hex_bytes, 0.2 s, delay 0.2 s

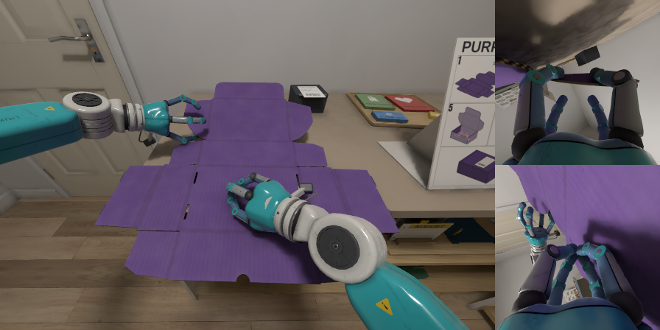R -24 276 239, -65 34 68, -45 55 -70, 6, tips 0 -9 123, 7 0 122, 0 10 124, -9 0 123. L -136 223 436, 79 31 53, -61 33 72, 53, tips 0 33 123, 34 0 124, 0 -33 123, -33 0 123. Base. Head 0 41. Camera 305, 0 66 75, 100 0 0

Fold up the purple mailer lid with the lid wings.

800800800800800800F6D80080080081D80080A8008008008008008007DA75C7BB8E9759961986800800800800800800800800800800800800800800800800800
